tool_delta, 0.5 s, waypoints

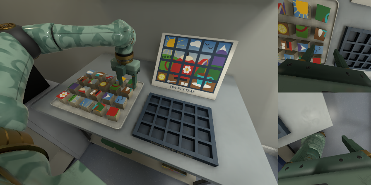R 366 371 -30, 0 100 0, 87 0 -50, 110. L -54 327 383, 1 100 -1, 91 -1 -41, 62. Base. Head 30 45. Camera 450, 0 71 71, 100 0 0

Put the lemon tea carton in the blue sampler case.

R500500500 L598394545501501491500 B500500500
